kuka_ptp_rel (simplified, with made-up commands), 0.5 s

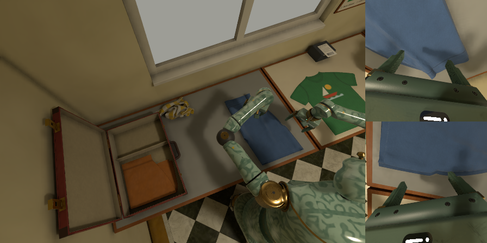R joints 116 17 -91 89 -109 97 -105, 557 2 99, 0 19 -98, 53 83 16, 102. L joints 103 41 -71 89 121 -122 62, 635 246 102, 15 0 -99, 42 91 7, 102. Torso joints 142. Base. Camera 80 550 1110, 40 11 -91, 11 -99 -7

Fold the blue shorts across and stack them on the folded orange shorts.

R: PTP_REL {A1 -1.73, A2 -6.18, A3 0.69, A4 -10.99, A5 1.89, A6 1.60, A7 5.66}
L: PTP_REL {A1 3.52, A2 2.10, A3 -6.36, A4 6.23, A5 12.34, A6 -9.56, A7 -2.80}
